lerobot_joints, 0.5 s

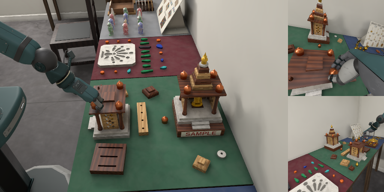R joints 3 -3 131 19 37, 494 8 180, 5 36 -93, 83 -53 -16, 22, tips 15 28 125, 24 64 126, 6 66 125. Torso joints 574. Base. Camera 685 -630 766, -1 75 -66, 100 -2 -4
{"j1.pos": 3.2, "j2.pos": -2.9, "j3.pos": 131.2, "j4.pos": 19.2, "j5.pos": 37.1, "grip.pos": 23, "thumb_x.pos": 15.2, "thumb_y.pos": 28.0, "thumb_z.pos": 124.6, "index_x.pos": 23.6, "index_y.pos": 64.2, "index_z.pos": 125.6, "middle_x.pos": 6.4, "middle_y.pos": 66.1, "middle_z.pos": 125.0, "t1.pos": 573.8, "forward.pos": 0.0, "left.pos": 0.0, "turn_left.pos": 0.0}

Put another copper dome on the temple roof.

{"j1.pos": 3.1, "j2.pos": -2.0, "j3.pos": 131.8, "j4.pos": 17.6, "j5.pos": 37.1, "grip.pos": 8, "thumb_x.pos": 15.7, "thumb_y.pos": 29.5, "thumb_z.pos": 124.1, "index_x.pos": 23.7, "index_y.pos": 62.4, "index_z.pos": 124.4, "middle_x.pos": 6.4, "middle_y.pos": 64.5, "middle_z.pos": 124.4, "t1.pos": 573.8, "forward.pos": 0.0, "left.pos": 0.0, "turn_left.pos": 0.0}
